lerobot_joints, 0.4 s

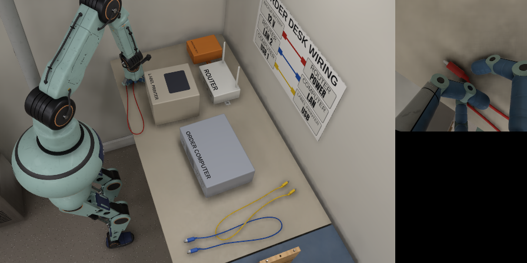R joints -38 44 120 105 13 29, 311 351 7, 3 37 -93, -8 -93 -37, 34, tips 0 28 102, 21 12 133, -21 12 133. Torso joints 303. Base. Camera 186 -856 1308, 19 52 -83, 94 -34 1
{"j1.pos": -38.0, "j2.pos": 43.8, "j3.pos": 120.2, "j4.pos": 104.7, "j5.pos": 13.0, "j6.pos": 28.8, "grip.pos": 24, "thumb_x.pos": 0.0, "thumb_y.pos": 28.0, "thumb_z.pos": 102.3, "index_x.pos": 20.5, "index_y.pos": 11.8, "index_z.pos": 132.7, "middle_x.pos": -20.7, "middle_y.pos": 12.2, "middle_z.pos": 132.9, "t1.pos": 303.5, "forward.pos": 0.0, "left.pos": 0.0, "turn_left.pos": 0.0}

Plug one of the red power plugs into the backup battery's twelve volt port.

{"j1.pos": -38.0, "j2.pos": 43.7, "j3.pos": 120.3, "j4.pos": 105.0, "j5.pos": 12.9, "j6.pos": 28.6, "grip.pos": 17, "thumb_x.pos": 0.0, "thumb_y.pos": 27.9, "thumb_z.pos": 102.0, "index_x.pos": 13.5, "index_y.pos": 7.7, "index_z.pos": 134.7, "middle_x.pos": -13.7, "middle_y.pos": 8.2, "middle_z.pos": 134.9, "t1.pos": 303.5, "forward.pos": 0.0, "left.pos": 0.0, "turn_left.pos": 0.0}
